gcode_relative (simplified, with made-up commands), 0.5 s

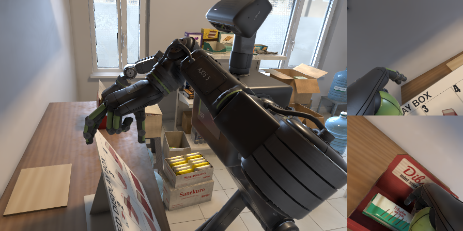R 362 -577 69, -1 0 -100, 100 -7 -1, 37, tips 15 11 124, 15 83 125, 6 44 74, -10 41 66, -21 39 60. L 399 159 324, 19 0 -98, -98 -6 -19, 95, tips 15 7 124, 24 -102 126, 6 -104 126, -10 -40 66, -21 -39 59. Base. Camera 442 634 597, -30 -86 -42, -95 30 7

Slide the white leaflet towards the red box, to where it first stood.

T1 G91 G1 X-65.2 Y-25.0 Z65.7 A0.0 B0.0 C0.0 S43.0
T1 M100 (thumb) 0.0 -3.7 0.0
T1 M100 (index) -0.1 3.3 0.0
T2 G91 G1 X13.8 Y4.4 Z-13.4 A-3.0 B8.1 C-0.2 S79.8
T2 M100 (thumb) 0.4 -9.1 0.0
T2 M100 (index) 0.1 6.5 0.5
T2 M100 (middle) -0.1 11.2 0.0
